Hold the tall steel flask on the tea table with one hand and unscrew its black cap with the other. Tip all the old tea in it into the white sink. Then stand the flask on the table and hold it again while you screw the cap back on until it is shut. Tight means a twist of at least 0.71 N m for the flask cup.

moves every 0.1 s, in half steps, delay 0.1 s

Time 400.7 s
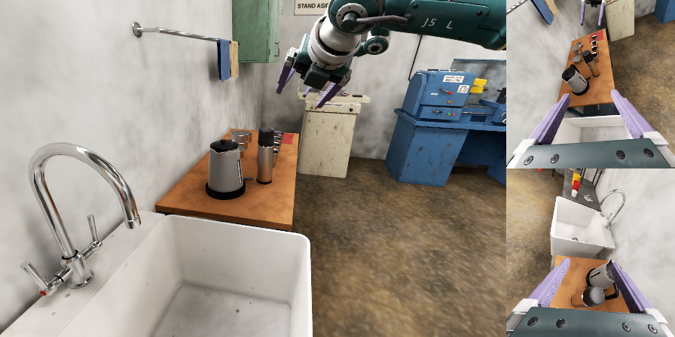C526 R540530482450557434413465536080e611485486 L525519379493559581595528488080e580487309

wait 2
R496498495
R490496490498496499500
R481496485497494498500
R477494480497492498500
R472490473497490498500
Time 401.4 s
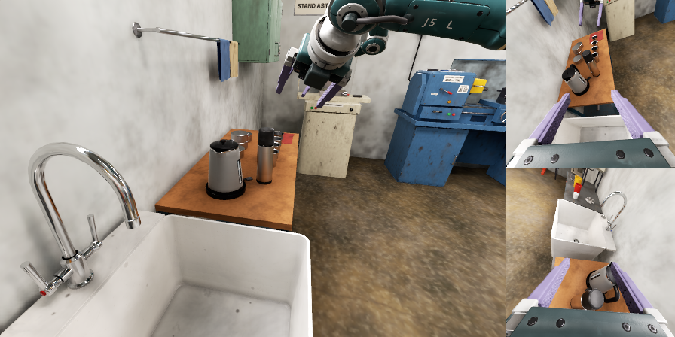C526 R537529480453556432412467534080e610485487 L525519379492559581595528488080e580487309

R467486468496488495500
R462484465497486494500
R460482464499484493500
R459480463500484491500
R460476464503484490500
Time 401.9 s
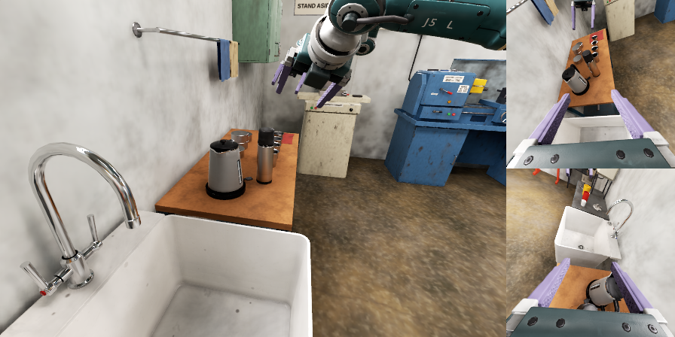C526 R529525472464557426407471524080e601485490 L525519379492559581595528488080e581487309

R462476465504484489500
R465474469510482487500e442484518
R468474475513484484500e441476520
R472474484518486485500e444470522
R474476493520490484500e447466521
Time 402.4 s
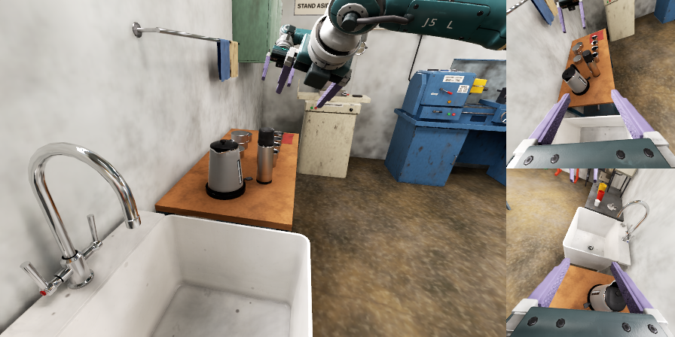C526 R520519464481566427402481509080e587482495 L525519379492559581595528488080e581487310

R478476502525494484500e450462520
R481474510528498483500e454456518
R485474519530500483500e458452518
R486474529532504484500e463448516
R489476540534510485500e471448516
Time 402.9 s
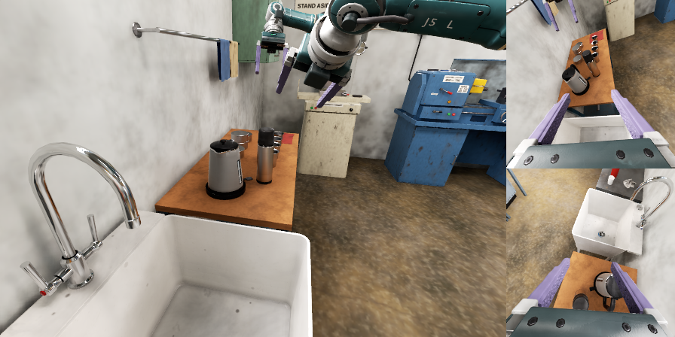C526 R515513466494582443400495503080e575473499 L525519379492559581595528488080e581487310

R492474543533514486500e478446515
R495474550532516488500e483450514
R496472553534518489500e489450512
R499472555531520490500e494452510
R502472554530522492500e497452510
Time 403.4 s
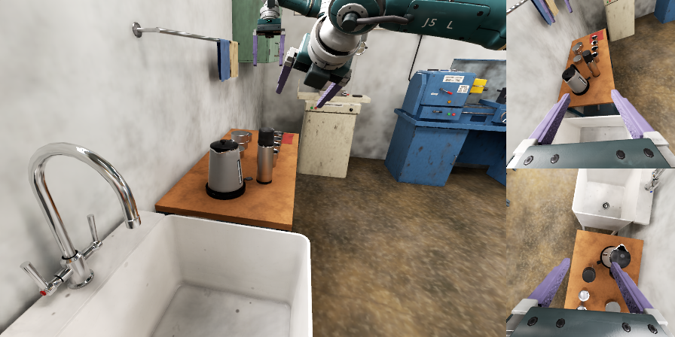C526 R514508477498594466401503513080e569460503 L525519379492559581595528488080e581487310

R504472555526524494500e502462508
R506472551525524496500e505464507
R508474548521522496500e506470506
R508476543520520497500e504470505
R508480539515518497500e507478504
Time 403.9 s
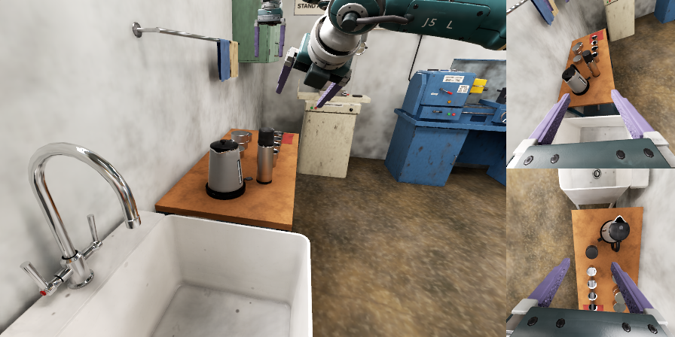C526 R515500490499599489406503535080e570450505 L525519379492559581595528488080e581487309

R507484532513516498500e507480504
R506486526510514499500e505484503
R504490518509510500500e503488502
R505492512505508498500
R502496505503504499500
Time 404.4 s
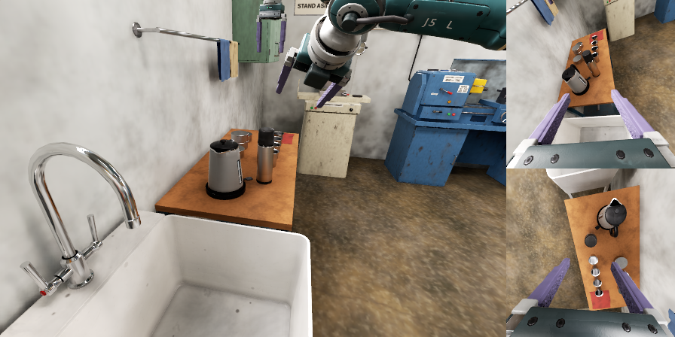C526 R517497497500600499411500546080e571446505 L525519379492559581595528488080e581487309

hold
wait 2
R500502500 L500502500
R500508500e500508500 L500508500e500508500
R502518501e500516500 L500518500e500518500
R502528501e500528500 L500528500e500530500
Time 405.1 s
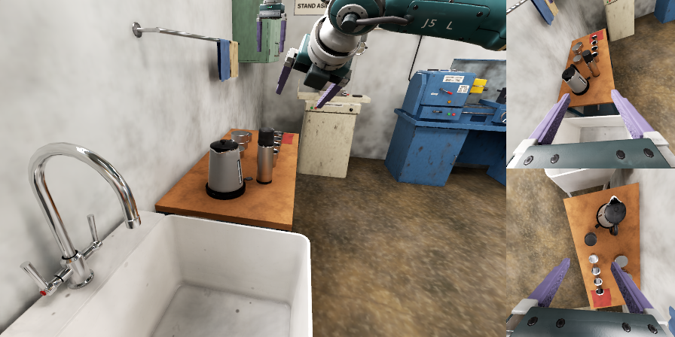C526 R517497498500600500412500547080e571446505 L525520379492559581595528488080e581487310

R500536500e500536500 L500536500e500538500
R498546499e500544500 L500544500e500544500
R500554500e500548500 L500552500e500548500
R500556500e502552501 L500558500e501550503
R502556501e502552501 L500558500e501550503
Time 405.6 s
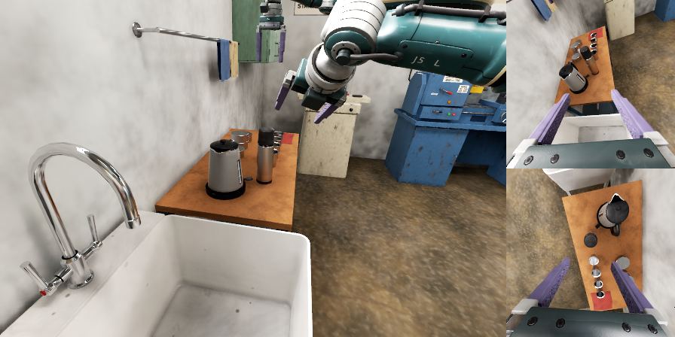C526 R517507498500600500412500547080e571455505 L525529379492559581595528488080e581496310

R500548500e500548500 L500548500e500546500
R500546500e500546500 L500546500e500546500
R500546500e500546500 L500546500e500546500
R500544500e500544500 L500544500e500546500
R500546500e500546500 L500546500e500546500
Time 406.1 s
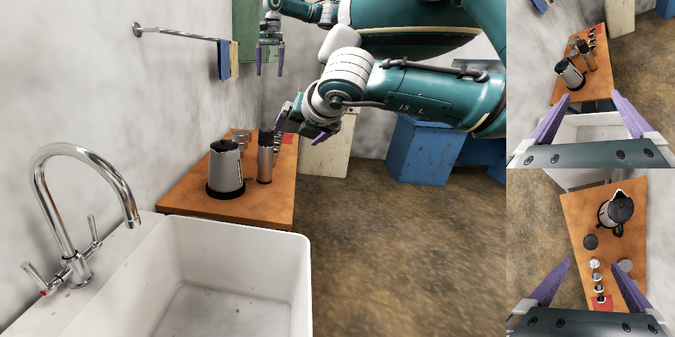C526 R517519498500600500412500547080e571467505 L525542379492559581595528488080e581508310

R500544500e500546500 L500546500e500546500
R500544500e500544500 L500544500e500544500
R500546500e500544500 L500546500e500544500
R500546500e500546500 L500546500e500544500
R500544500e500544500 L500544500e500544500
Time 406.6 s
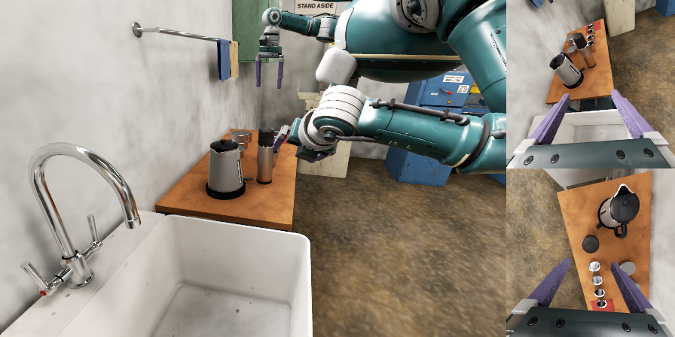C526 R517530498500600500412500547080e571478505 L525553379492559581595528488080e581519310

R500542500e500544500 L500542500e500544500
R500546500e500544500 L500544500e500546500
R500544500e500544500 L500544500e500546500
R500544500e500546500 L500544500e500546500
R500544500e500546500 L500544500e500544500
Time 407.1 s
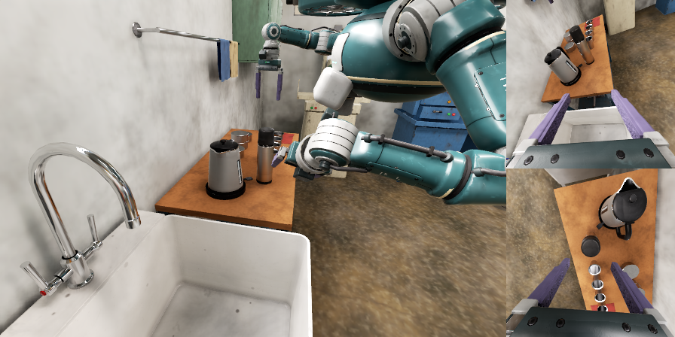C526 R517541498500600500412500547080e571489505 L525564379493559581595528488080e581530310

R500546500e500546500 L500546500e500544500
R500544500e500544500 L500546500e500544500
R500542500e500542500 L500542500e501544498
R500544500e500544500 L500544500e500546500
R500546500e500546500 L500546500e500546500
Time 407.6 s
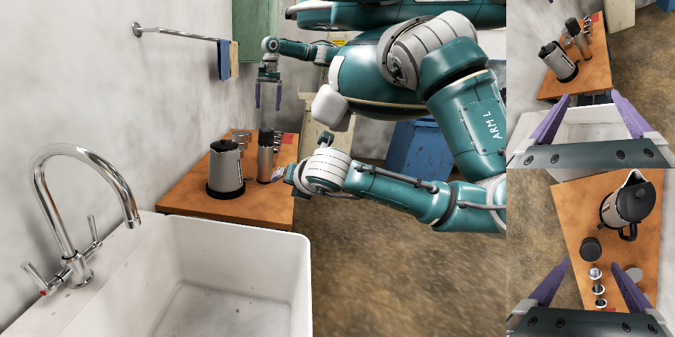C526 R517551498500600500412500547080e571500505 L525574379492559581595528488080e581541310

R500546500e500548500 L500546500e500546500
R500544500e500546500 L500544500e501544498
R500538500e498542499 L500538500e499542497
R500530500e498538499 L500530500e497540496
R500520500e498528499 L500520500e499530497
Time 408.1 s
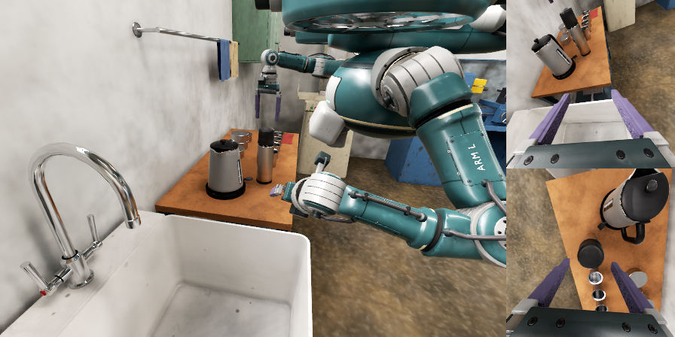C526 R517562498500600500412500547080e571511505 L525585379492559581595528488080e581552310

R500510500 L500510500
hold
R500502500
hold
hold
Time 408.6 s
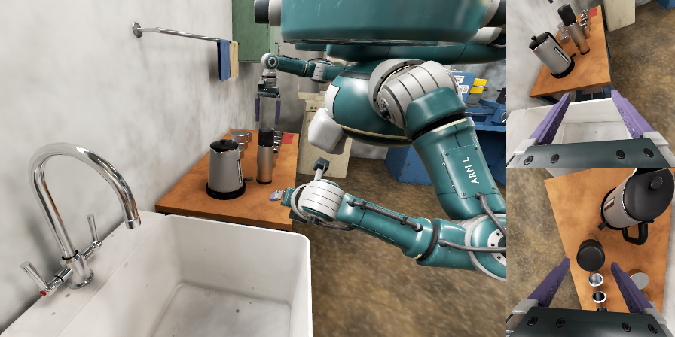C526 R517565498500600500412500547080e571514505 L525588379493559581595528488080e580556309

hold
R499510502
R499522502
R501542503
R502554501
R500562500
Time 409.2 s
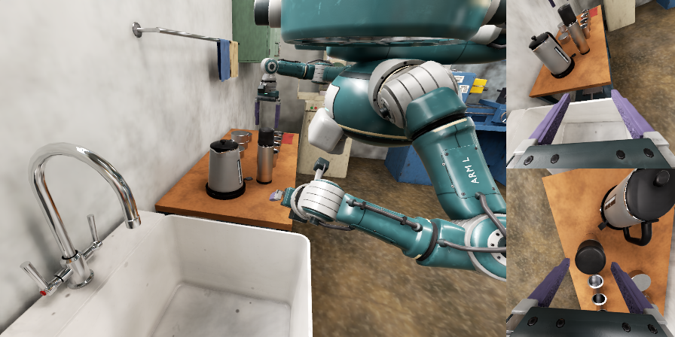C526 R517570498500600500412500547080e571515505 L525588379492559581595528488080e580556310

R500564500
R500560500
R500550500
R500534500
R500522500
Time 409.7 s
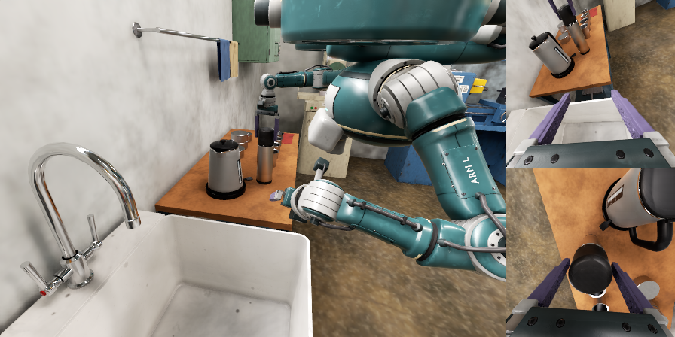C526 R517584498500600500412500547080e572520505 L525588379492559581595528488080e580556310

hold
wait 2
R500500500500500500460
R500500500500500500460
R500502500500500500460
R500500500500500500460
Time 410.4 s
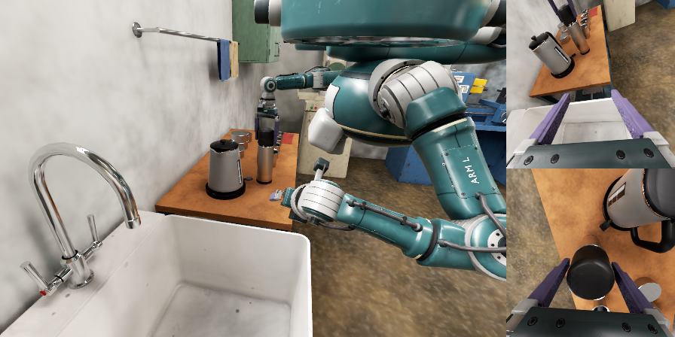C526 R517586498500600500412500547078e572521505 L525588379492559581595528488080e580556310

R500500500500500500490
R500500500500500500490
R500500500500500500490
hold
hold
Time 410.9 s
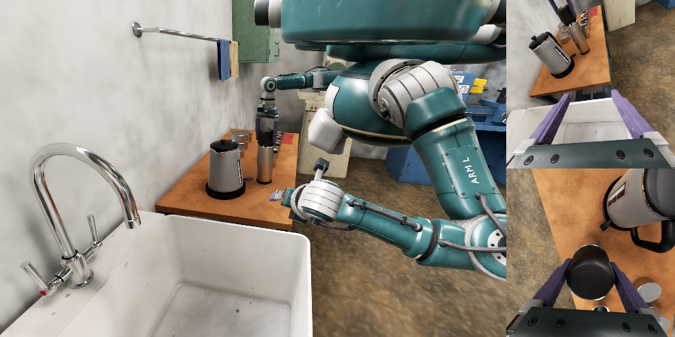C526 R517586498500600500412500547072e572521505 L525588379492559581595528488080e580556310

hold
hold
R500490500
R500480500
R497470501 L500500500
R499470502
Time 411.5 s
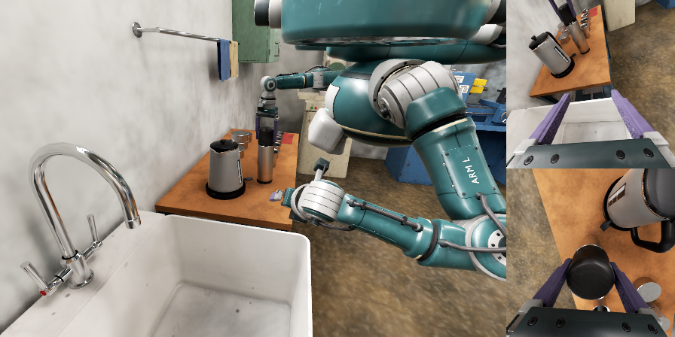C526 R517585498500600500412500547072e572520505 L525588379493559581595528488080e580556310

R500476500
R500486500
hold
hold
hold
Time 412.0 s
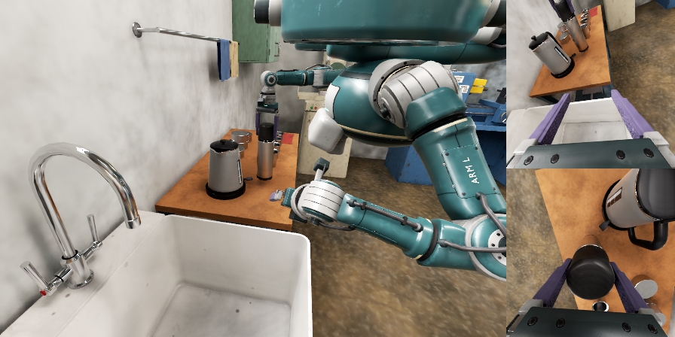C526 R517581498500600500412500547072e572519505 L525588379493559581595528488080e580556310

R500498488500498500500 L498502512505500498500
R499498472500496500500 L497504526514498496500
R502496444500490500500 L492506551526496494500
R504496420500486500500 L490510570534496492500
R504496399500484500500 L488514587541496488500
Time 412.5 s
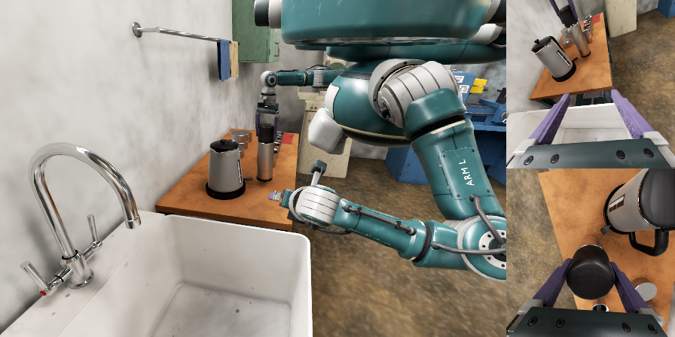C526 R517581493500600500410500544072e571519505 L524589384493552585596527492080e580558312

R504498390498484499500e460502485 L488516594541496484500
R503496387498482499500e452502480 L490518595535494483500
R503496387498482499500e446504474 L490522595529496482500
R502496394497484501500 L491526594520496481500
R504500411497486501500 L490530591512498482500
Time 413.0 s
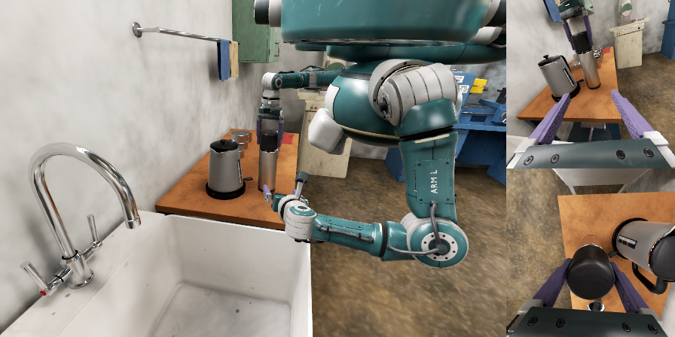C526 R518581470500600501405500532072e561521501 L522592404494526596599517501080e576569329

R504510436498490499500 L492536592505498482500
R503518463500494500500 L492538587499496486500
R499522486 L494538577492496489500
R498520495 L495534562488498493500
R500516500 L494526543489498496500
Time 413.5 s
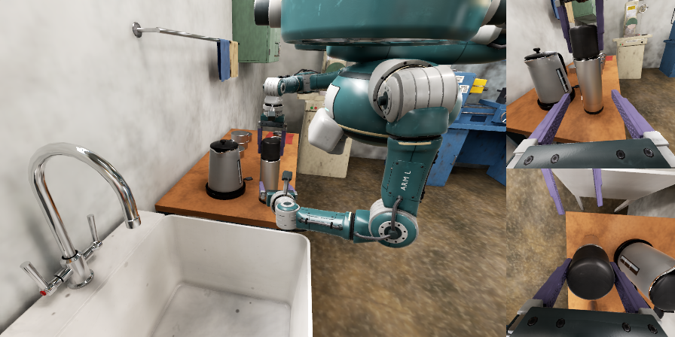C526 R518584452500600500403500524072e554524496 L520601427495520598600502504080e570573344

R500510500 L494518527492498498500
L498510512
hold
hold
hold
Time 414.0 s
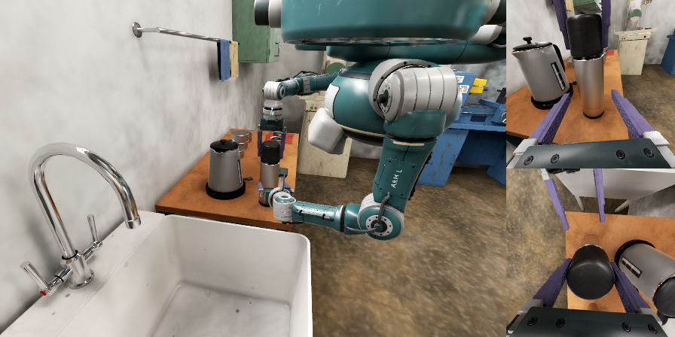C526 R518586452500600500403500524072e554525495 L519605434495525597600500505080e568574349

hold
L501502507
L499504518
L497508537
L497514551
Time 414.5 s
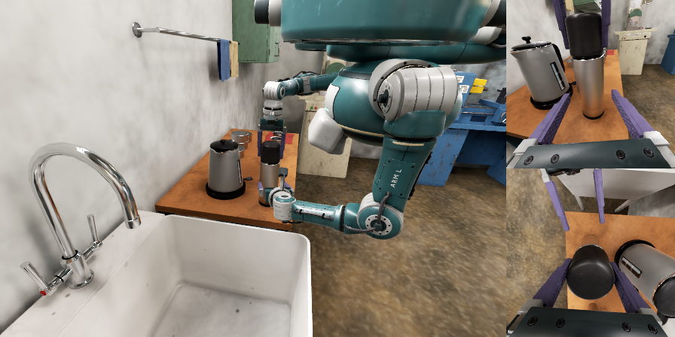C526 R518586452500600500403500524072e554525495 L520605435495525597600500505080e568574350

L495516562
L494518563
L496516564
L498516561
L498514554
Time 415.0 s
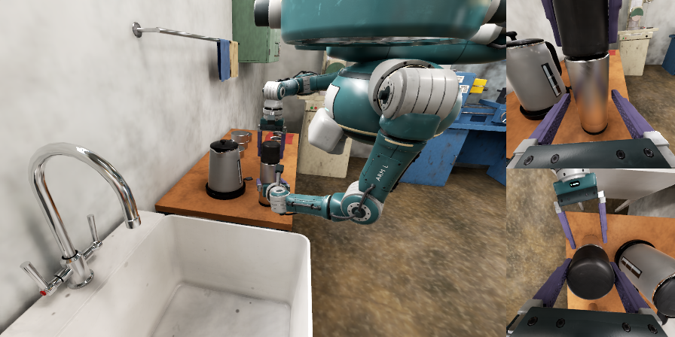C526 R518586452500600500403500524072e554525495 L518609449495525597600500505080e563572361

L496514544
L497510530
L498506520e483494509
L500502509
hold
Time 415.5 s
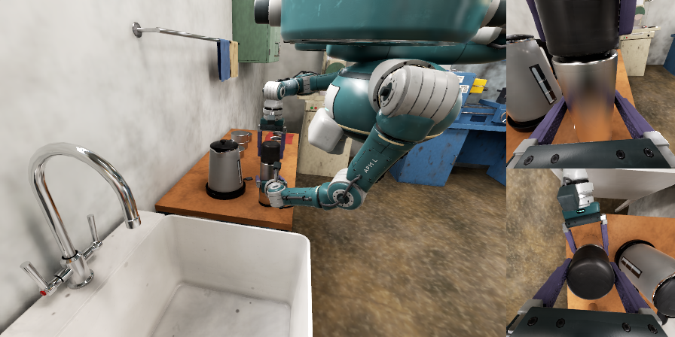C526 R518586452500600500403500524072e554525495 L518612459495525597600500505080e557570369

hold
L499500502498500499460
L499500502498500499460
L500500500500500500460
hold
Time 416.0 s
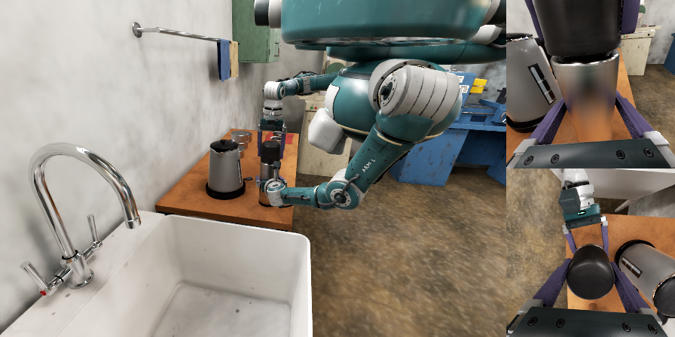C526 R518586452500600500403500524072e554525495 L518612460495526596600500505080e557570369

L500500500500500500460
L500500500500500500490
L500500500500500500490
L500500500500500500490
hold
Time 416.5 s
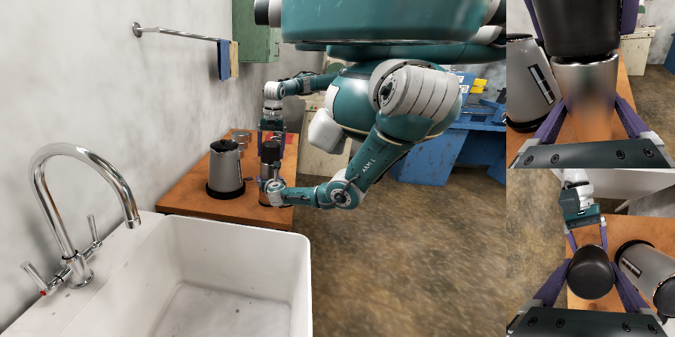C526 R518586452500600500403500524072e554525495 L518612460495526596600500505074e557570369

hold
hold
hold
R500502500
R500504500
R500504500500494500500
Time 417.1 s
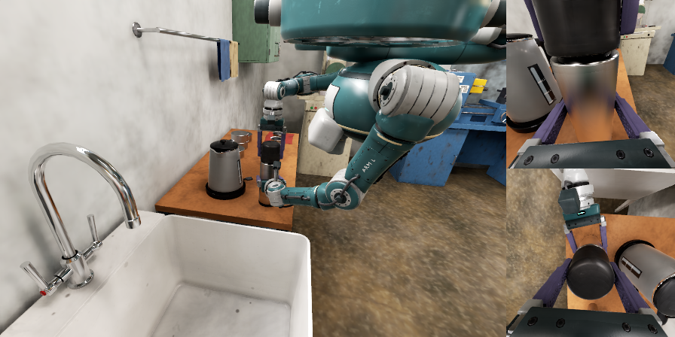C526 R518586452500600500403500524072e554525495 L518612460495526596600500505074e557570369

R500504500500486500500
R500504500500470500500
R500504500500452500500
R501502498500430500500
R503502499500414500500
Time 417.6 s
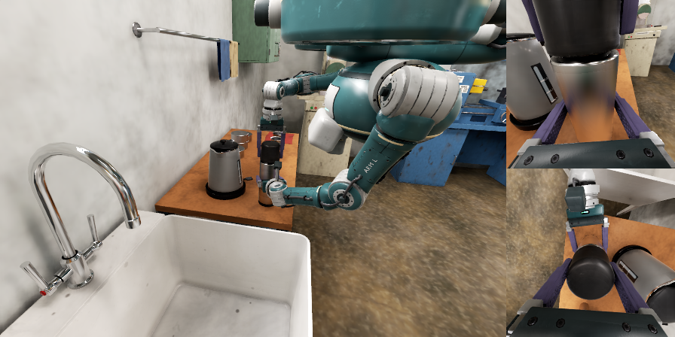C526 R518586453500600500400500507072e554525495 L517612460491526596600500509074e558570369

R502502497500396500500e497490501
R504500497500384500500
R502500497500376500500
R502498497500378500500
R499498497500382500500
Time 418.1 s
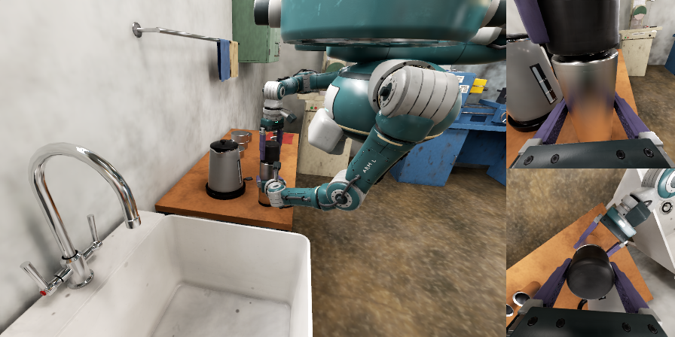C526 R518586453500600500430500428072e553523496 L518612459494525597600500506072e557570368

R499498497497382501500
R499498497497380501500e501488503
R499498497497382501500
R498498495499382502500
R498498495497380501500
